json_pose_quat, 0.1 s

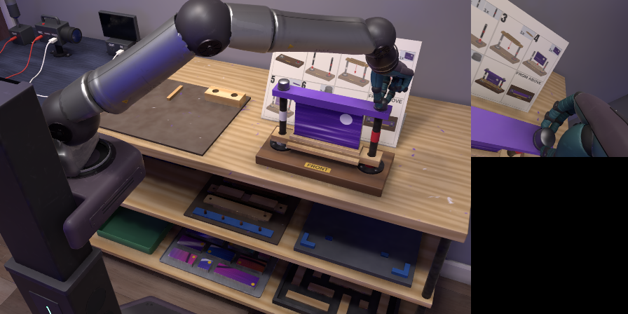R 501 -545 236, 0 0 -100, 95 -30 0, 20, tips 9 28 123, 24 62 124, 6 65 125, -10 43 56, -22 42 51. Base. Camera -499 -653 847, 69 35 -63, 42 -91 -4
{"arm": {"position": [0.501, -0.545, 0.236], "rotation": [0.000, -0.808, -0.590, -0.003], "gripper": 0.020, "thumb": [0.009, 0.028, 0.123], "index": [0.024, 0.062, 0.124], "middle": [0.006, 0.065, 0.125], "ring": [-0.010, 0.043, 0.056], "little": [-0.022, 0.042, 0.051]}, "base": [0.000, 0.000, 0.000]}

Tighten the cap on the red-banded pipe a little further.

{"arm": {"rotation": [0.001, -0.806, -0.592, -0.002], "gripper": 0.005, "thumb": [0.024, 0.058, 0.112], "index": [0.022, 0.053, 0.121], "middle": [0.005, 0.049, 0.118], "ring": [-0.011, 0.042, 0.056], "little": [-0.021, 0.041, 0.051]}}
